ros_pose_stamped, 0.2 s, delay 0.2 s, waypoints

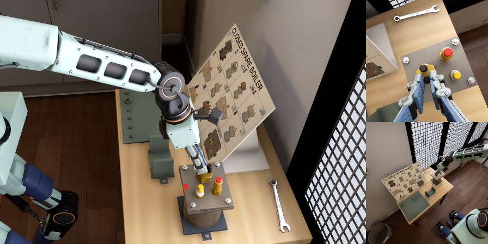R 582 -99 971, 34 -1 -94, -1 -100 1, 12. Base. Camera 458 -718 1735, 8 71 -70, 100 -7 5
pose: {position: {x: 0.5824, y: -0.0988, z: 0.9708}, orientation: {x: 0.985, y: -0.002, z: 0.173, w: 0.005}}
gripper: {position: 0.0123}
base: {forward: 0.0000, left: 0.0000, turn_left: 0.000}

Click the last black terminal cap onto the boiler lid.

pose: {position: {x: 0.5824, y: -0.0987, z: 0.9738}, orientation: {x: 0.984, y: 0.002, z: 0.176, w: 0.006}}
gripper: {position: 0.0236}
base: {forward: 0.0001, left: -0.0002, turn_left: 0.000}
